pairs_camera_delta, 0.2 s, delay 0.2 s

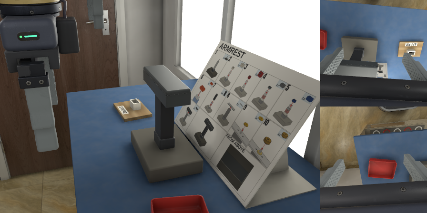R -137 10 365, 0 91 42, -30 -40 87, 110. L -148 -202 686, 0 91 42, -30 -40 87, 110. Base. Camera 467, 0 -91 -42

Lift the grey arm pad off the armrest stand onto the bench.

R: position x=+0 y=+0 z=+0 rotation rx=+0.0 ry=+15.3 rz=+7.1 grip=-40 | L: position x=+10 y=+5 z=+1 rotation rx=+0.0 ry=+5.7 rz=+2.7 grip=-34 | base forward=+0 left=+0 turn_left=+0.0
